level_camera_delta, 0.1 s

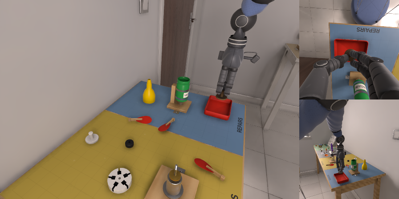R 311 336 616, 0 100 1, -45 1 -90, 2, tips 0 -13 177, 15 11 178, -15 14 178. Base. Camera 436, 0 54 84, 100 -1 0

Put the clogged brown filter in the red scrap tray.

R501513500500500500498t500502499i500499499m500499500 B500500500
